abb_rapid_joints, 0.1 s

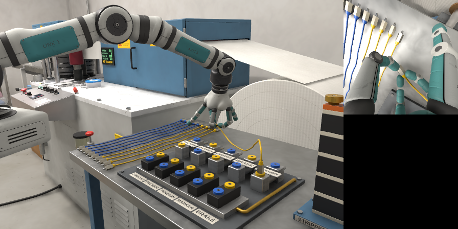R joints 31 67 48 17 63 97, 727 -332 850, 19 18 -97, -69 -67 -26, 21, tips 0 -18 132, 99 -32 140, 12 14 132, -12 15 132, -97 -32 142. Torso joints 654. Base. Camera -289 -756 1189, 82 50 -26, 51 -86 -3
MoveAbsJ [31.4,66.5,47.9,16.6,62.6,97.1], vmax, fine, tool0;
g_MoveTo 20.6;
Set_thumb [0.0,-17.9,131.6];
Set_index [98.5,-31.7,140.5];
Set_middle [11.6,14.1,132.0];
Set_ring [-11.7,14.5,132.0];
Set_little [-97.2,-31.5,141.8];
Set_torso [654.2];
Set_base [0.0,0.0,0.0];

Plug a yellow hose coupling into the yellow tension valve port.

MoveAbsJ [31.4,66.2,48.2,16.5,62.7,96.6], vmax, fine, tool0;
g_MoveTo 6.1;
Set_thumb [0.0,-14.6,129.3];
Set_index [94.3,-30.8,142.9];
Set_middle [7.4,11.3,129.2];
Set_ring [-7.8,11.1,129.1];
Set_little [-101.0,-32.6,139.6];
Set_base [-0.1,0.2,0.0];
